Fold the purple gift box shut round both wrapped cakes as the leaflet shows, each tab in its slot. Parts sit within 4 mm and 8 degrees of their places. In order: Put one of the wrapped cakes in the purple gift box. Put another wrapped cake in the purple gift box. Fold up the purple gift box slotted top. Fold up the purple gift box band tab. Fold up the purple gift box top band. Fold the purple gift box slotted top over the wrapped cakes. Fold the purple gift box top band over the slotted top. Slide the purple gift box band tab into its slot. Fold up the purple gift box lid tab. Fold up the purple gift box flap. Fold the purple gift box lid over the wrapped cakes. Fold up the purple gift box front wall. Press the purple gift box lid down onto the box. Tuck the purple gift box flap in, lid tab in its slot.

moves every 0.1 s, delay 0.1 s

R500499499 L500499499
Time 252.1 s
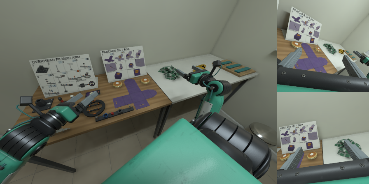C543 R574574383467508594594499533110e580652289 L444572323539507592585458467110e365614216

B502497498
B506488492
B512476484
B518465476
B522456470
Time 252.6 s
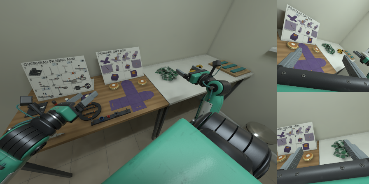C543 R574574383467508594594499533110e579652290 L444572323539507592585458467110e365614214

B524450466
B526446464
B527446464
B525448465
B523453468
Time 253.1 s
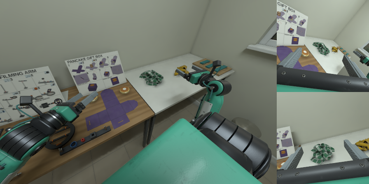C543 R573574383467508594594499533110e577651287 L444572323539508592585458467110e364614210

B520460473
B515470479
B509482487
B504493495
hold
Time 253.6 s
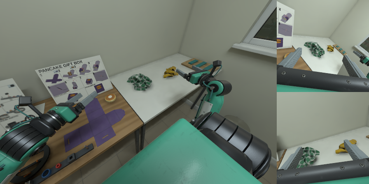C543 R573574382467508594594499534110e579651288 L444572322539508592585458467110e364614213

hold
hold
hold
hold
hold
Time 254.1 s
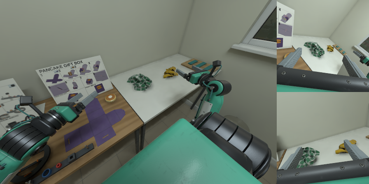C543 R574574383467508594594499533110e580651289 L444572323539507592585458467110e365614216

R496497499499500499500 L498500499499500500500
R478491501494498497500 L490508502495498502500
R459485502490495494500 L481516505491496503500
R450484501488495492500 L477519506488495504500
R448487500487495492500 L477519506488495504500
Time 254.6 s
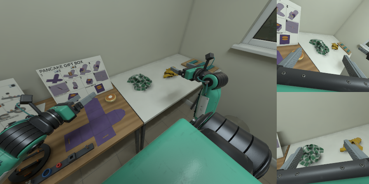C543 R561570384463520591592497538110e586647298 L439577325535517592587458475110e363611214

R448491499486495492500 L478518506488495504500
R447495499486494492500e517456553 L477518506488495504500
R447500498487494492500e520450547 L477518506488495504500
R447505497487494492500e525442541 L477519507488495504500
R448511495487494492500e525436537 L477519506488495504500
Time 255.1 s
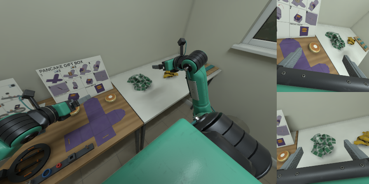C543 R532568384461548579588493547110e599623326 L426588329524541588592461493110e358602214

R450516494486494492500e507446536 L477519506488495504500
R451520493486494492500e489461535 L477519506488495504500
R452523494487494493500e475473532 L477518506488495504500
R454527493487494493500e471481528 L477519506488495504500
R455528492486494493500e468487525 L477518506488495504500
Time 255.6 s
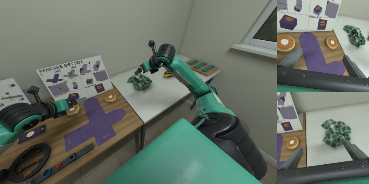C543 R505579382464571560582493557110e599597345 L413599333512562578594469510110e356596217

R455528491486493493500e463491523 L478518506488495504500
R455529491486493493500e460496520 L478518506488495504500
R455530491486494493500e459496518 L477519506488495504500
R455530491487494493500e460494516 L477519506488495504500
R456529492489495494500e460497513 L477518506488495504500
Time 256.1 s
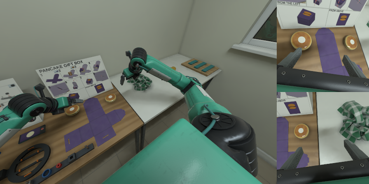C543 R481596378471589536575497566110e580593357 L401610337501579562595480525110e357593223

R456529492492496496500e457506508 L477518506488495504500
R455529492496498498500 L478518506488495504500
R455530492 L478518506488495504500
R456529492 L478518507488495504500
R459527492500499501500 L479517506489496504500
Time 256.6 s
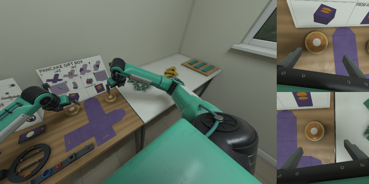C543 R457613374476594526572499569110e558596361 L388621341490590541593494537110e359589232

R474516494 L488510503494497503500
R492505497 L497503500498499501500
hold
hold
R499499499
